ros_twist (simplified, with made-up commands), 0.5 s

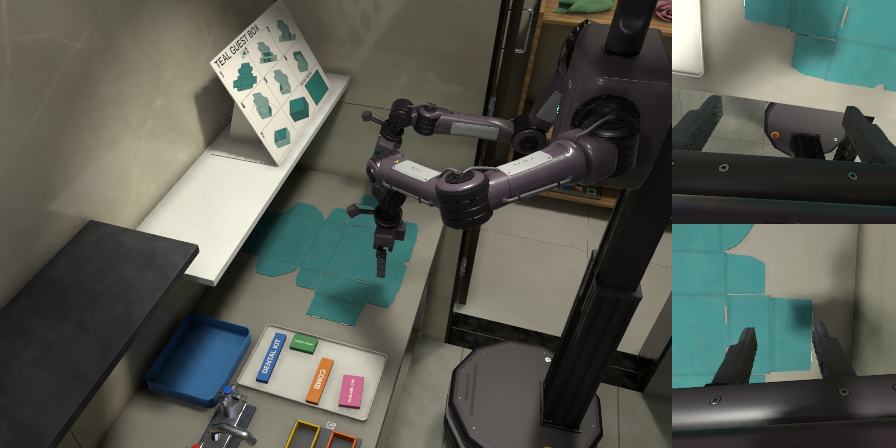R 602 -242 203, 37 -9 -92, 2 -99 10, 50. L 486 180 214, 0 0 -100, 0 -100 0, 110. Base. Camera 321 1250 1276, 20 -72 -66, -97 -25 -2

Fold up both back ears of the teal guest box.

right_twist: {linear: {x: 0.007, y: 0.004, z: -0.003}, angular: {x: 0.00, y: 0.00, z: 0.00}}
right_gripper: {position: 0.050}
left_twist: {linear: {x: 0.007, y: 0.004, z: -0.004}, angular: {x: 0.00, y: 0.01, z: 0.00}}
left_gripper: {position: 0.110}
cmd_vel: {linear: {x: 0.172, y: 0.064}, angular: {z: -0.178}}
